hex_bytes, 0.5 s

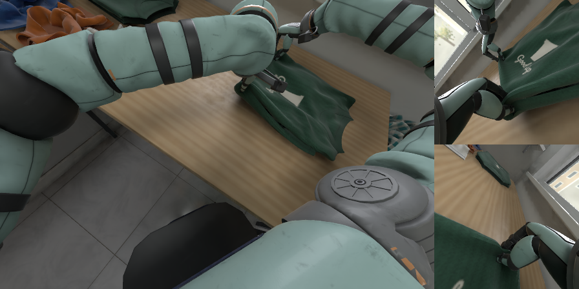R 239 294 493, -2 100 4, -48 -5 87, 2, tips 11 27 104, 18 40 105, 3 43 107. L 116 294 322, 2 100 4, -38 4 -92, 1, tips 13 -37 103, 18 -51 104, 5 -50 103. Base. Head -26 49. Camera 1191, 12 90 42, 99 -13 0

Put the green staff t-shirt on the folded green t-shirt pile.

74FAA85E468F7FE860FFF80080080080080080080080080067B5DC5E397B7DA705FE2800800800800800800800800800800800800800800
